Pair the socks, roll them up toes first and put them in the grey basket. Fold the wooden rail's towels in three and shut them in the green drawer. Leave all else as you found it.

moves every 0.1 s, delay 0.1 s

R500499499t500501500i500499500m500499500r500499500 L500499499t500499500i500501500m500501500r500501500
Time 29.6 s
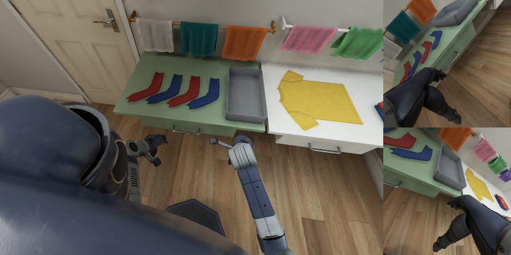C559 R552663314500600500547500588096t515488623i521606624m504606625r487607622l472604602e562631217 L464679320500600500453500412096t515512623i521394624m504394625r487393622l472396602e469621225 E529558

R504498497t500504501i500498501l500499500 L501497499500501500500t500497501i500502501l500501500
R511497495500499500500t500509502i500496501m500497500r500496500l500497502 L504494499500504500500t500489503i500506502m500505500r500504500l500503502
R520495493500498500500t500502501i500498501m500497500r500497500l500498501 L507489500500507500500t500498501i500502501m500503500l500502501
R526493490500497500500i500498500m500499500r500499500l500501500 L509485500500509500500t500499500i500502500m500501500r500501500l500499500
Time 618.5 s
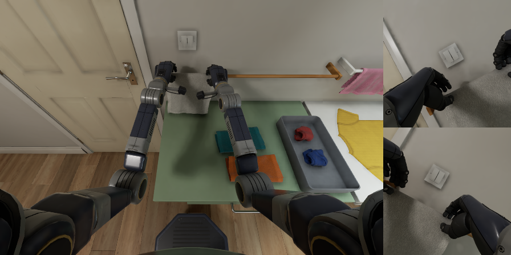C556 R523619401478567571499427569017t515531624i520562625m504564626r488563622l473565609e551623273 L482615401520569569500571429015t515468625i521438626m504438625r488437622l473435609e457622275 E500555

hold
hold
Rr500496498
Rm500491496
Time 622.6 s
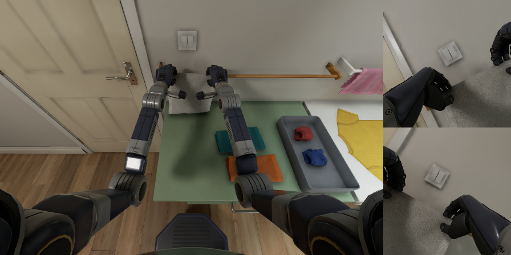C556 R523619401479568571499428569019t515531624i521563626m504567627r487564622l473565609e551624274 L482619402520567571501573431016t515468625i521438626m504437625r488437622l473435609e457623274 E500555

Rm500496499r500497499 Lr499501500
Rm501495498
Rm501495498 Lm499501500
Rm501494498 Lr500501500
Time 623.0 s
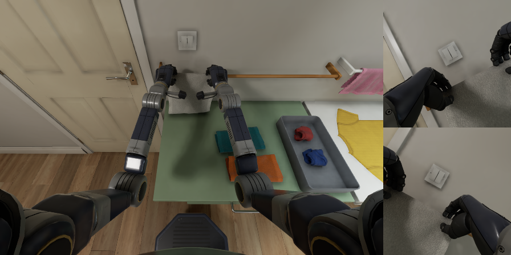C556 R523619402479567571499428569018t515531624i521562626m504566627r487564622l473565609e551623274 L482619402520567571501573431016t515468625i521438626m504438625r487437622l473435609e457623274 E500555

Ri499499499m500494498
Rm500494498r500497499
Rm500493498
hold
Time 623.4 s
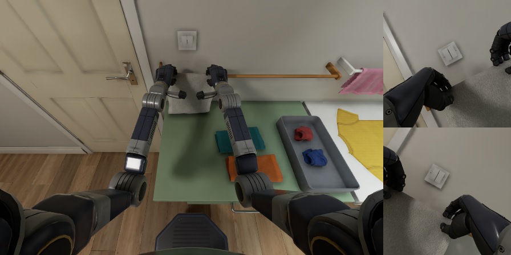C556 R523619402479567571499427569017t515531624i521562625m504565626r487563622l473565609e551623274 L482619402520567571501573431016t515468625i521438626m503438625r487437622l473435609e457623274 E500555

Rm500493498 Lm500501500
Rm500492498r501497500 Lm501501500r501501499
hold
hold
Ri501500500m500491497
hold
Rr500497499
Rm500491497 Lr500500501
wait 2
Rm500491496
Rm500490496r500498499 Lm499501500
Rt500498500i499502500m501492496r500501500l500502500 Lt500502500i500498500m499499500r499497500l500498500
R501510500m501493497 L500504501m499498500
R501510502t500496500i500504500m501496497r499504500l500504500 L500505501t500503500i500498500m500497501r499496500l500498500
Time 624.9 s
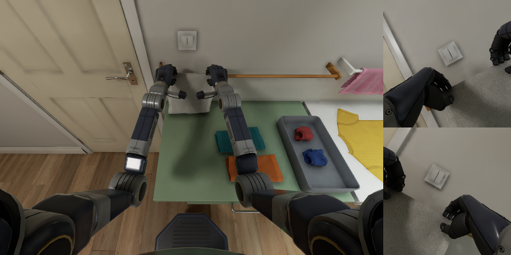C556 R523619402479567571499427569016t515531624i521562625m503562625r488562621l473565609e551623274 L482619401520567571501573431016t515469625i521437626m504437625r488437622l473435609e457623273 E500555

R501510502i500504500m500497498r499505500 L499505501t500503500i500497500m500496501r500495500l500497500
R501512502t500497500i500504500m500499499r499506500l500503500 L499506502m500497500r500496499
R501512502t500497500i500503500m500501500r500506500l500503500 L500506502t500504500i500496500m500496500r500495499l500496500
R501513502t500497500i500503500m500503501r500507500l500503500 L500506502t500502500i500498500r500497499l500498500
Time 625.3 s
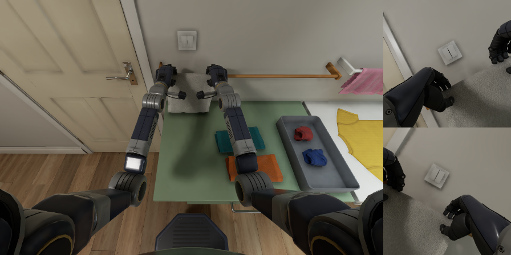C556 R523620402479567571499427569023t515527624i521567625m504563623r487567621l473569609e551623275 L482620402520567571501573431024t515472625i521434626m504432626r487431622l473431609e457623274 E500555

R501513502m500504502 L500506502t500503500i500497500m500497500r501497500l500497500
R501513503m499503502r500501501 L500506502m500499499r501500500
Rr501498501l500501500 L500502504r500501501
Rm499499501 L500496505m501502499
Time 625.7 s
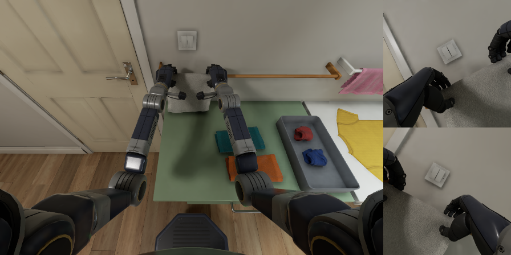C556 R523621403479567571499427569031t515524624i521570625m504571624r487573621l473572609e551623275 L482621403520567571501573431032t514475625i521429626m504427626r488427621l473428609e456623274 E500555

Rm500497501 L500493500r500502500
Rm500496501r500497499 L500491492m500502500
Ri500498500 L500495486r500501500
Ri500497500m500494500r500496499 L500500485
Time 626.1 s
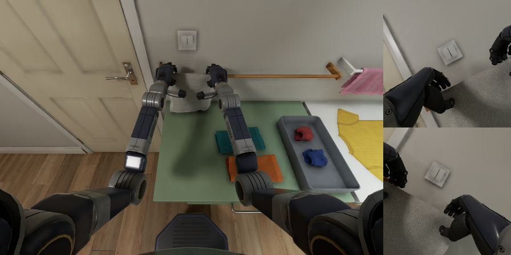C556 R524621403479567571499428569034t515524624i521572625m504574626r488573622l473572609e551623274 L482619402520568571501572431031t514476625i521430626m504429625r488429621l473427609e457623273 E500555

Ri500496500m500493499 L501506492
L501509500
R500505501i500495500m501492498r500495499 L500507502
R500501503m501491498
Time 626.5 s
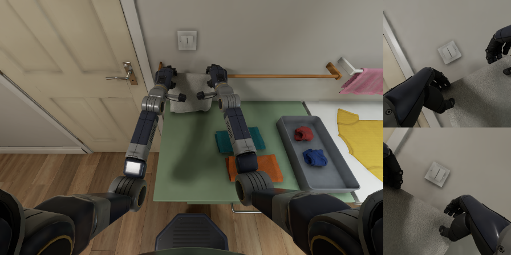C556 R524621403479567571499428569034t515524624i521572626m504573627r488572622l473572609e551623275 L482621399520567571501572431031t514476625i521430626m504430625r487430622l473427609e457625270 E500555

R500498498r500496499 Lm500500501
R500496492i500497499
R500498487 Lr500499500
R500502485i500501499
